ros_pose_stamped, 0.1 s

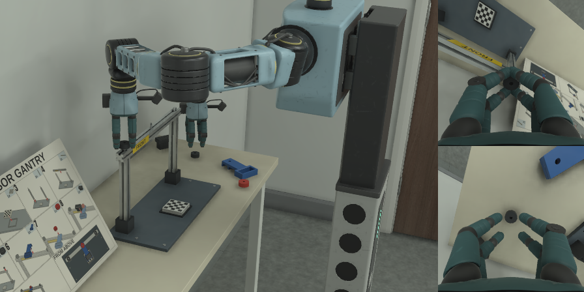R 442 -215 59, 0 0 -100, -50 87 0, 26, tips 19 -21 131, 19 21 131, -19 21 131, -19 -21 131. L 430 287 249, -1 0 -100, -47 88 1, 0, tips 20 2 130, 19 -5 130, -19 -6 130, -19 6 130. Base. Camera -283 1666 924, 30 -87 -40, -94 -34 4
right_pose: {position: {x: 0.4416, y: -0.2152, z: 0.0593}, orientation: {x: -0.257, y: 0.966, z: -0.002, w: 0.001}}
right_gripper: {position: 0.0256}
right_thumb: {thumb_x: 0.0189, thumb_y: -0.0213, thumb_z: 0.1311}
right_index: {index_x: 0.0186, index_y: 0.0206, index_z: 0.1308}
right_middle: {middle_x: -0.0186, middle_y: 0.0206, middle_z: 0.1308}
right_ring: {ring_x: -0.0186, ring_y: -0.0206, ring_z: 0.1312}
left_pose: {position: {x: 0.4304, y: 0.2865, z: 0.2493}, orientation: {x: 0.244, y: -0.970, z: -0.002, w: 0.002}}
left_gripper: {position: 0.0000}
left_thumb: {thumb_x: 0.0196, thumb_y: 0.0018, thumb_z: 0.1299}
left_index: {index_x: 0.0186, index_y: -0.0054, index_z: 0.1299}
left_middle: {middle_x: -0.0186, middle_y: -0.0059, middle_z: 0.1302}
left_ring: {ring_x: -0.0186, ring_y: 0.0060, ring_z: 0.1298}
base: {forward: 0.0000, left: 0.0000, turn_left: 0.000}

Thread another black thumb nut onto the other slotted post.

right_pose: {position: {x: 0.4411, y: -0.2151, z: 0.0478}, orientation: {x: -0.256, y: 0.967, z: -0.001, w: 0.001}}
right_gripper: {position: 0.0261}
right_thumb: {thumb_x: 0.0189, thumb_y: -0.0212, thumb_z: 0.1305}
right_index: {index_x: 0.0186, index_y: 0.0215, index_z: 0.1306}
right_middle: {middle_x: -0.0186, middle_y: 0.0215, middle_z: 0.1306}
right_ring: {ring_x: -0.0186, ring_y: -0.0211, ring_z: 0.1307}
left_pose: {position: {x: 0.4304, y: 0.2867, z: 0.2486}, orientation: {x: 0.244, y: -0.970, z: -0.002, w: 0.003}}
left_thumb: {thumb_x: 0.0190, thumb_y: -0.0042, thumb_z: 0.1269}
left_index: {index_x: 0.0186, index_y: 0.0049, index_z: 0.1248}
left_middle: {middle_x: -0.0186, middle_y: 0.0049, middle_z: 0.1249}
left_ring: {ring_x: -0.0186, ring_y: -0.0048, ring_z: 0.1245}
base: {forward: -0.0001, left: 0.0001, turn_left: 0.000}
